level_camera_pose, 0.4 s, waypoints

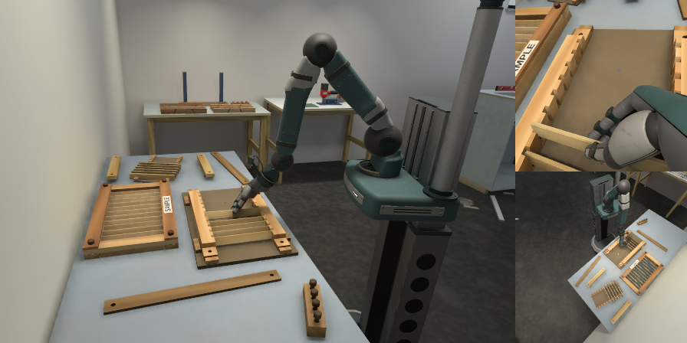R -51 566 1041, -53 63 -57, -25 53 81, 2, tips 15 38 125, 21 54 126, 5 55 125. Base. Camera 617, 2 37 93, 100 -5 0
R487641510447563443475553581002t500500500i500500500m500500500 B500500500

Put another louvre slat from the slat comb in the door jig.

R488645508448563442475554581000t499507498i500495498m500497499
